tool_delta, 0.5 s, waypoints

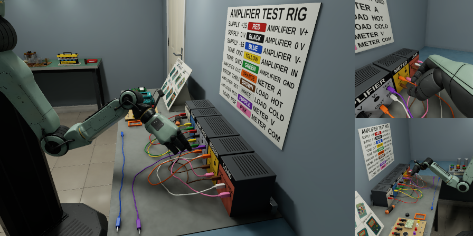R 36 445 677, 59 79 18, 41 -10 -91, 7, tips 20 38 149, 21 75 150, 8 52 89, -13 49 79. Base. Camera 576, 0 44 90, 100 -1 0

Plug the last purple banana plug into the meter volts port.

R423556450509458449499t500500500i500500500m500500500r500500500 B500500500
